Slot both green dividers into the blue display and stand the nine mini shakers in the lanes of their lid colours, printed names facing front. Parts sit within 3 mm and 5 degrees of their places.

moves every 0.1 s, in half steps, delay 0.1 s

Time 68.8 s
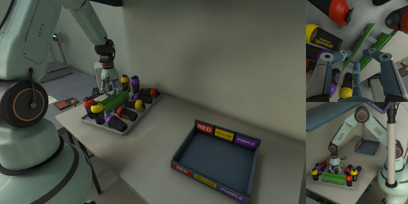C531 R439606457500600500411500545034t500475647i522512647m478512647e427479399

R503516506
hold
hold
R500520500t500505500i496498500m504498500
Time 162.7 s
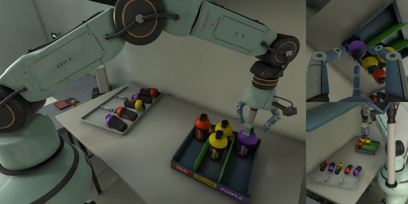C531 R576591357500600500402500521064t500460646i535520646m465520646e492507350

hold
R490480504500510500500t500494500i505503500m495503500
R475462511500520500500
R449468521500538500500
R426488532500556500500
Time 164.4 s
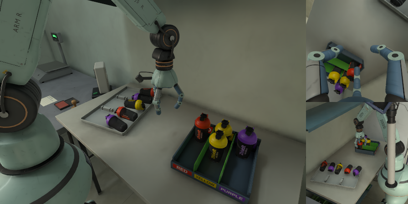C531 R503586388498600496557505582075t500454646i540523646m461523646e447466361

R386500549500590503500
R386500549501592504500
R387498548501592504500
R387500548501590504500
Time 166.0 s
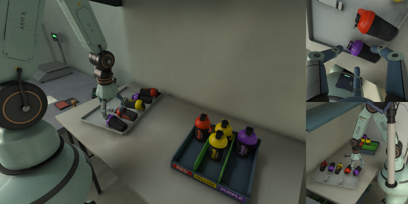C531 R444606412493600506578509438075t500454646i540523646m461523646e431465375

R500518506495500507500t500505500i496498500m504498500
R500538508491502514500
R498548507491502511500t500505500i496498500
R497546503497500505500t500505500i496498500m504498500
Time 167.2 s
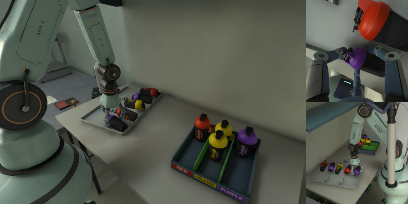C531 R443619414486599501577512437057t500464646i533518646m468518646e439475389

R500496500
R504476499
R507452499498500504500
R511440498494498514500
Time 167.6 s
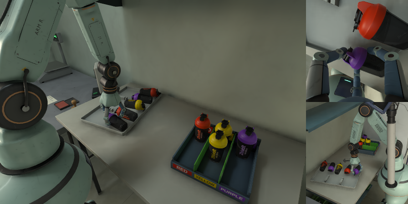C531 R443616413485599501577512437056t500465646i532518646m469518646e438474387

R516440497490496528500
R520446495488494549500
R523456493491494567500
R525466491506496578500
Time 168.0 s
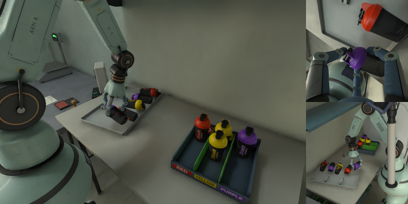C531 R446603412459591493574528439056t500465646i532518646m469518646e441471381

R523474487521502580500
R521484487537510577500
R518494487549518569500
R516500485558524558500
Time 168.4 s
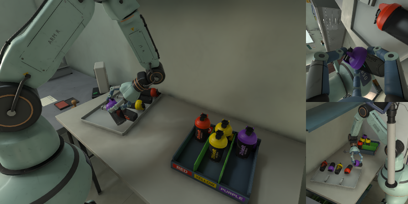C531 R449596410417555509543574448056t500465646i532518646m469518646e463485381

R514506485564530550500
R511516488563534540500
R509526489556534530500
R505534493540524518500
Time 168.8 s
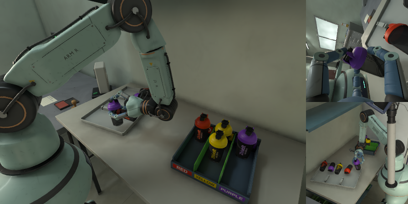C531 R452597408411511544505599485056t500465646i532518646m469518646e483504374

R502538496521514508500
R499534499
R497524500
R500512500500500500500
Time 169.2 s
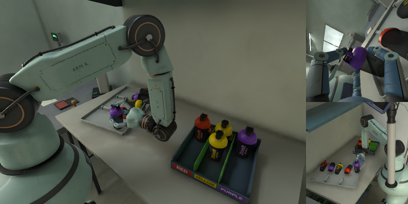C531 R453604407415499553498600499056t500465646i532518646m469518646e492519371

R500504500i486494496m514494496
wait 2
Rt500505499i493497499m507497499
R503502500t500499500i500499500m500499500
Rt500498500i502501500m498501500
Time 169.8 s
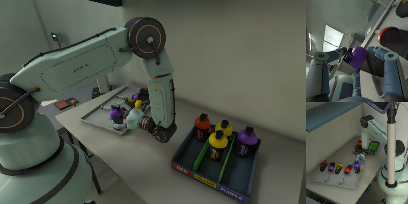C531 R453605407416498554498600500057t500464646i532517647m468518646e492521371

R506500497t500496500i503502500m497502500
R523498484495496497500t500492500i507505500m493505500
R541494474486490496500t500492500i506505500m493505500
R539486478471482491500t500495500m495504500
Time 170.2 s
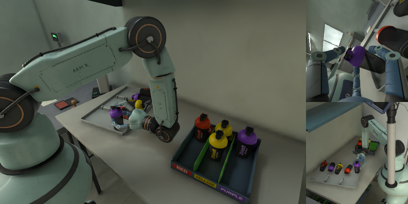C531 R457605405414501552499600496069t500457646i537520647m463520646e492520370

R525478489454472485500m498502500
R508472500440466476500
R500470506431466465500
R494470508431470457500
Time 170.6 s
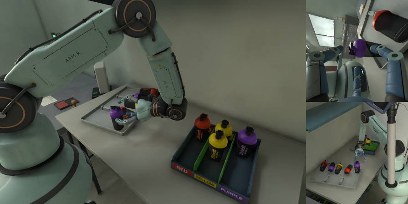C531 R461601403408529527517591462076t500454646i540523647m460523646e486507372

R490470509435476446500
R484472512444484435500
R479474513454492428500
R475476514469502420500
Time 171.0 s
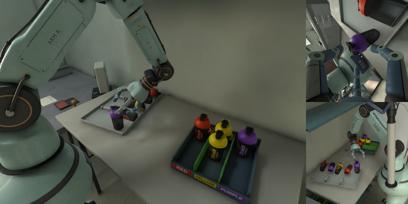C531 R459596404429570491556549433076t500454646i540523647m460523646e465485379

R471478515485508417500
R467482514504512421500
R468488512518514430500
R475492511522512450500
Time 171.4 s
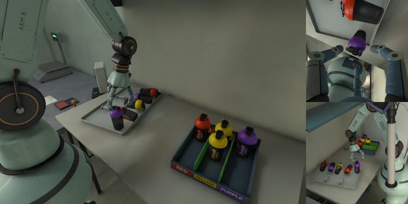C531 R453593407480597489567506426076t500454646i540523647m460523646e437465372

R484496509517508468500
R493500504509504484500
hold
hold
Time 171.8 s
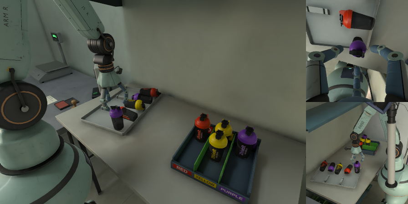C531 R451592408501600500564500423076t500454646i540523647m460523646e425460364

hold
R501518499500488503500t500505500i496498500m504498500
R503538497500476503500
R503546497500480500500t500505500i496498500m504498500
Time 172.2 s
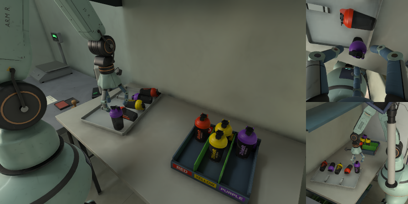C531 R451595408499600500568500427072t500456646i538522647m461522646e426460365

R501546499500490500500t500505500i496497500m504498500
R500540500500496500500t500505500i496497500m504498500
R500532500t500505500i496497500m504498500
Rt500505500i495498500m504498500
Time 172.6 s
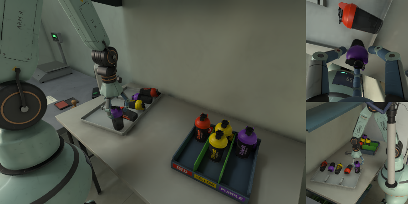C531 R452604408499600500574500432061t500462647i534519647m466520646e431464373

R500504497t500505500i495498500m504498500
Rt500501500i499500500m501500500
R500500500t500504499i494496498m506496499
Rt500508497i488493496m512493496
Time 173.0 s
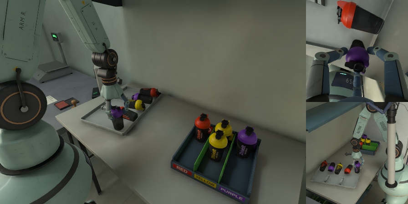C531 R452605408500600500573500432057t500465647i532518647m467519647e432465375

Rt500511496i485491495m515491495
R500496500
R501472499m514493496
R506444495500498500500
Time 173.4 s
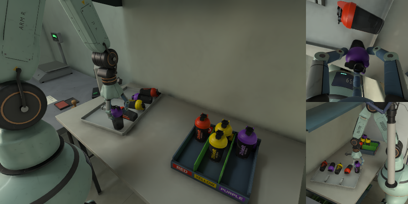C531 R452604408499600500573500432054t500466646i531517646m469518646e432465374

R522422483500492500500
R543414470500484500500t500510498m514492496
R566432451500474500500
R585460437499468501500
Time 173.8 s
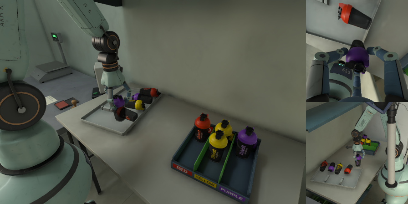C531 R458588403500600501579501439054t500466646i531517646m469518646e425459361

R596482430497466500500
R599496427499464499500
R597502426499462499500
R600502423499462499500
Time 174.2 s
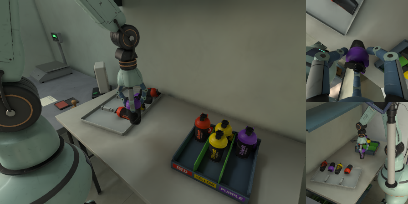C531 R479584388499600501592501461054t500466646i531517646m469518646e428458355

R600502426499462499500
R600504426499462499500
R602504425499462499500
R599502425497464497500
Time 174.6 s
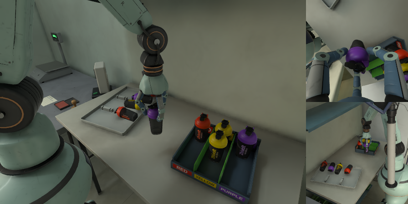C531 R500584371499600501599501489054t500466646i531517646m469518646e439461354

R599502425497464497500
R599502425499464499500
R600504426499462499500
R600504426499462499500
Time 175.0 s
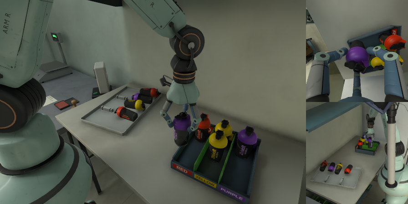C531 R521584355499600501599501516054t500466646i531517646m469518646e453466350

R600504426499462499500
R601502430499462499500t500510497i486493496
R607502452499462499500
R611506480499462499500
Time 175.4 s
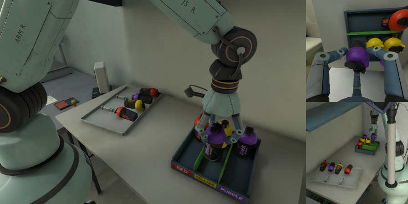C531 R543584340499600500590501544054t500466646i531517646m469518646e467476343

R604514511499464499500
R591524529499470499500
R561544529499480499500
R532560517499490499500
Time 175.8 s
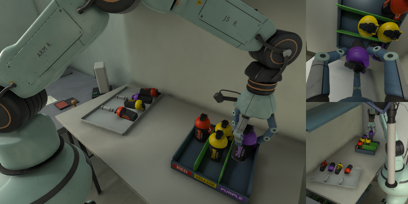C531 R564588342499600499576501564054t500466646i531517646m469518646e483491343

R512560508
R503548503
R500526503500500497500
R499508501
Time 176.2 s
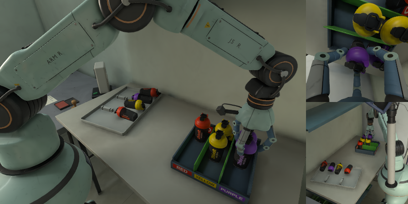C531 R567599344499600499575501567054t500466646i531517646m469518646e488500344

R500500500
hold
R500502500
R497510497
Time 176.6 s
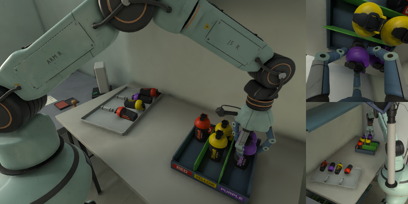C531 R567599344500600499575501567054t500466646i531517646m469518646e489500344

R496516496
R497514497
R500510500
hold
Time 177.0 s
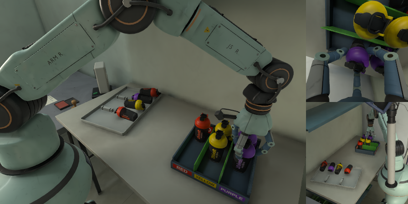C531 R566602343500600499575501567054t500466646i531517646m469518646e489501344

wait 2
Rt500508498i489495497m511495497
Rt500503499i496498499m504498499
Rt500499500i501500500m499500500
Rt500497500i503501500m497501500
Rt500495500i504502500m496502500
Rt500488500i509506500m491506500
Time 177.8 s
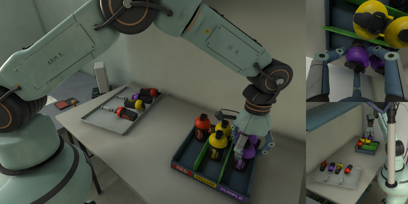C531 R567603343500600499575501567059t500464646i533518646m466519646e489501344

Rt500490500i507505500m494504500
Rt500494500
Ri501501500
hold
R500494500
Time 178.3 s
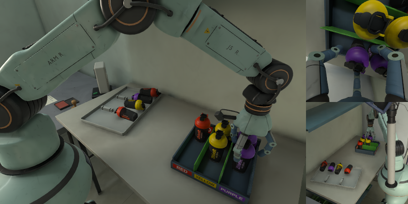C531 R567603343500600499575501567076t500454646i540523646m460523646e489501344

R499468501
R497440503
R484428515500492500500
R468434534499480499500
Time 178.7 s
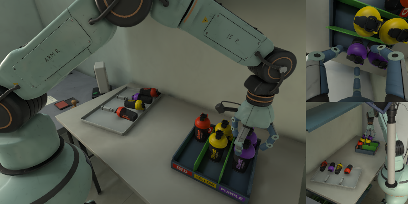C531 R566594344501600499574500567076t500454646i540523646m460523646e487498344

R444460561496466498500
R426488580496456498500
R417504588496452498500
R415508590496450498500
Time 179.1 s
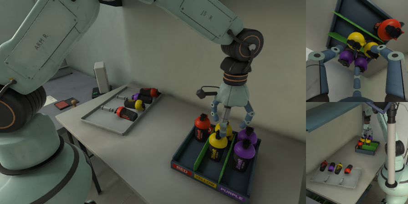C531 R553587358503600497553501585076t500454646i540523646m460523646e477485350

R413508592496448498500
R412508593496448498500
R414508593497448497500
R414510593499448496500
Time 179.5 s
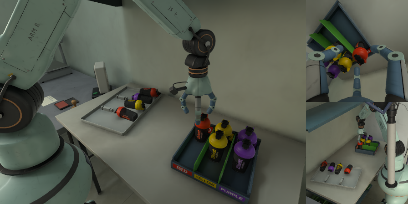C531 R534589378507600495517504599076t500454646i540523646m460523646e464476359

R415510590500450497500
R413508592500450497500
R413508592499448496500
R413508592499448496500
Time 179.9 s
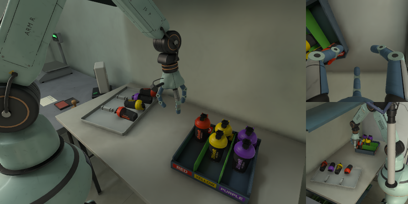C531 R515591398512599498478505597076t500454646i540523646m460523646e453471367

R415508590500450497500
R415510590502448496500
R413510592503448497500
R415508590503450497500
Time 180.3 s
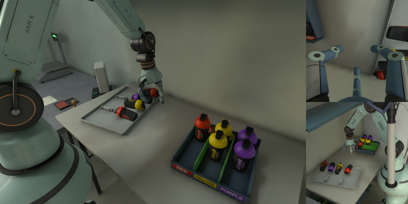C531 R496593418516599503442507581076t500454646i540523646m460523646e444469373

R415508590504450496500
R417512588503450497500
R430524574503456497500
R446538559503466497500
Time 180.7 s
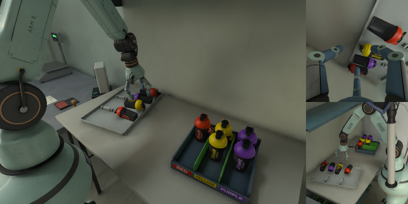C531 R478596438517598510417509555076t500454646i540523646m460523646e438470381

R468544534501480499500
R486542515
R497526503501498501500
R500510500
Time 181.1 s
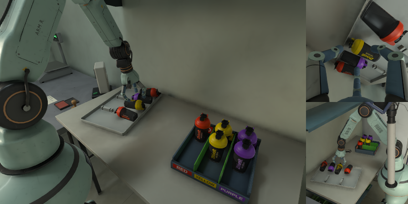C531 R472604445516598513411509544076t500454646i540523646m460523646e437474389

hold
hold
R504518502t500505500i496497500m504498500
R507538505500502497500
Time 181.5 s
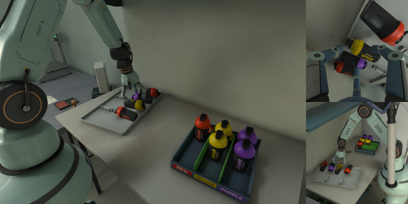C531 R472605445516598513410509544076t500454647i540523646m460523646e438475389

R508548506t500505500i496498500m504498500
R508544506t500505500i496498500m504498500
R508538503t500505500i496498500m504498500
R505528503t500505500i496498500m504498500
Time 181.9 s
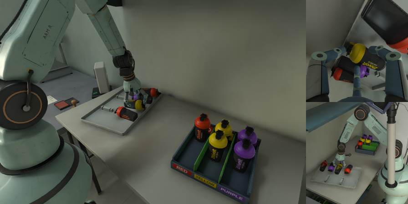C531 R474615446517598513411510544064t500461647i535520647m465521646e441480395

R503516503t500505500i496498500m504497500
Rt500505500i496498500m504497500
Rt500502499i496498499m503498499
Rt500506498i491495498m509496498
Rt500511497i486492496m514493496
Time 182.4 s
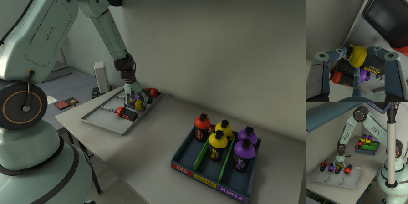C531 R474618446517598513411510544057t500465646i532518646m468518646e442483397

Rt500511497i485492496m514493496
R500496500
R497474494499504501500
R494450487496512504500
R497442476490530509500m514493496
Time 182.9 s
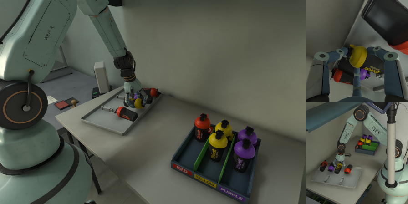C531 R474614445517598512412510546055t500466646i531518646m468518646e442482396

R503448468485550516500
R511462461479568522500
R517474456475580526500
R519482453474584528500
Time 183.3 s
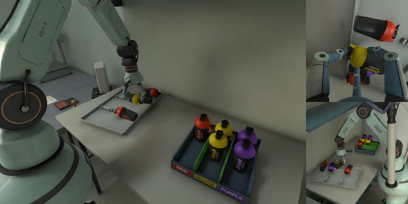C531 R474604437505600495437507577055t500466646i531518647m469518646e441477390

R520484450474584531500
R521488449474582531500
R521488449474582531500
R520490447476584533500
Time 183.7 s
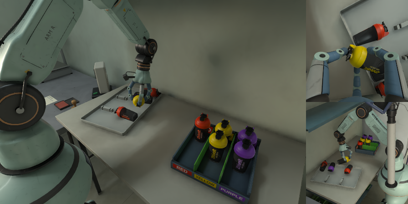C531 R478600426475595482491516598055t500466646i531518647m469518646e450481389

R520490447477582534500
R518492446478580536500
R517494444478580538500i485493495m514494496
R519496443479580540500
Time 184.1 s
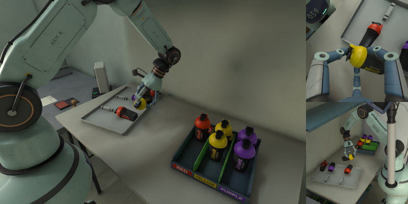C531 R481598415442581493543537582055t500466646i531518647m469518646e464487383

R519498443481580541500
R516498443483578544500
R514500441486576545500
R515502438489576548500
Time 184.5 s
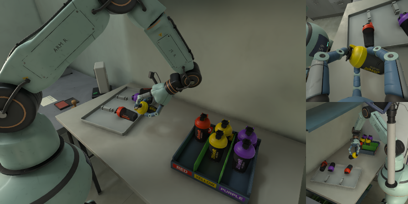C531 R484596403424560525564564542055t500466646i531518646m468518646e477493371

R515502438493576549500
R512504438497576551500
R512506438500574551500m515495496
R512508438504574553500
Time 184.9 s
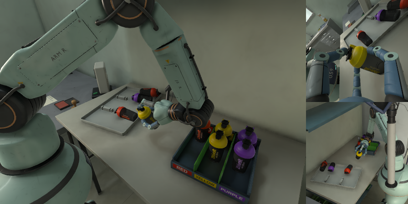C531 R488596391432533566548588504055t500466646i531518646m468518646e487499352

R510510440509572551500
R509512444513566547500
R505516452515556540500
R503530468511540528500
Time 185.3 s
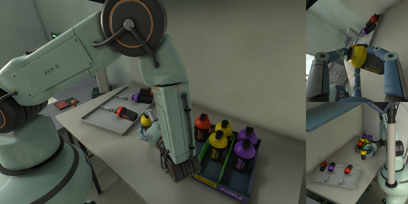C531 R491598379468507594511599496055t500466646i531518646m469518646e493508330

R502540482506524516500
R502536493
R501526499
hold
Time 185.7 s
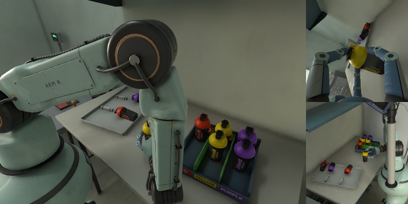C531 R492605375482500598500600500055t500467646i531518646m469519646e495519321

hold
R500504500i485496496m514496496
hold
Rt500508498i488497497m511497497
Rt500503499i496499499m504499499
R500502497t500499500i501501500m499501500
R500502497500500500500t500497500i503502500m497502500
R502502493t500496500i504503500m496503500
